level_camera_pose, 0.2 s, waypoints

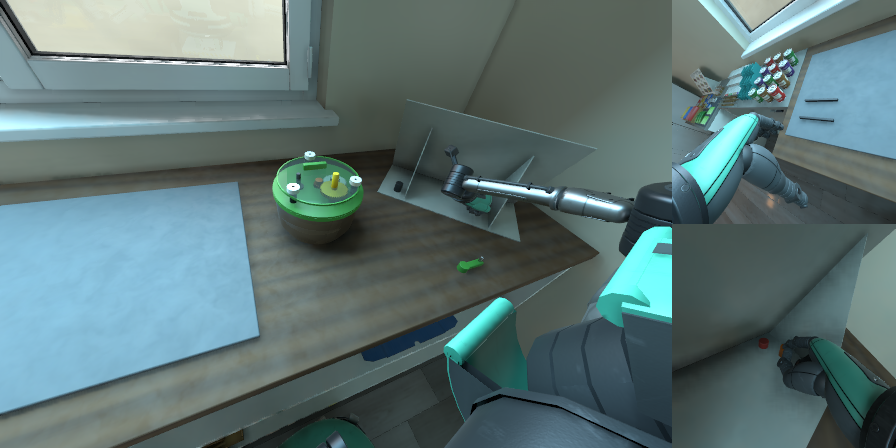R 449 437 576, 15 88 45, 98 -19 3, 0, tips 33 78 95, 29 110 122, 5 40 64, -10 38 59, -22 38 54. L -524 236 -79, 0 100 0, 90 0 -43, 96, tips 15 12 123, 21 -106 124, 4 -106 125, -13 -107 122, -28 -104 102. Base. Head -35 35. Camera 448, 8 70 71, 99 -12 0
R612609394515588545598481503000t500500500i500500500m500500500r500500500l500500500 L369559230500600500590500457096t500500500i500500500m500500500r500500500l500500500 B500500500 E500500

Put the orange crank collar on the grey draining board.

R613609394i500501499
